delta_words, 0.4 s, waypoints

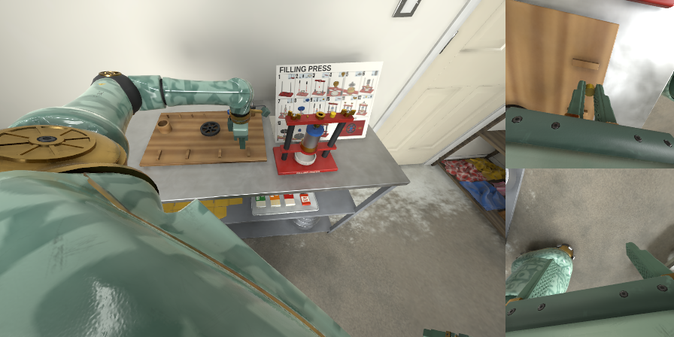R 526 637 -142, 0 100 0, 77 0 -64, 110. L -39 479 457, 0 100 0, 1 0 -100, 15. Base. Head 40 55. Camera 1358, 0 82 58, 100 0 0

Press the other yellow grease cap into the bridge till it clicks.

R right 0 L right 68 up 145 near 7 cw 10 close 15 B500500500
